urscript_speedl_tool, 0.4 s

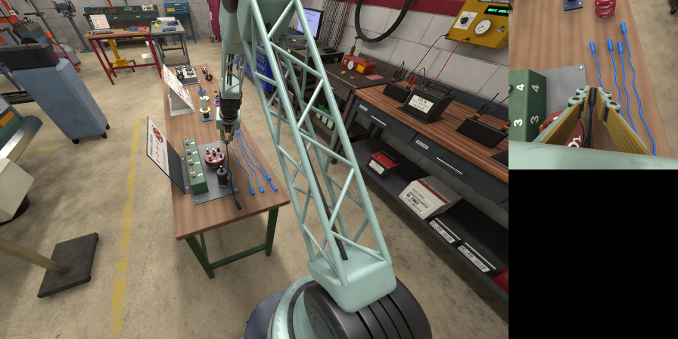R -165 679 909, -17 91 38, 98 14 11, 17. Camera 1585, 0 72 70, 100 0 0

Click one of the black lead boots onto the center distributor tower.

speedl(in_tool([-0.005, -0.033, -0.104, 0.04, -0.62, 0.40]), a=5)
rq_move(255)
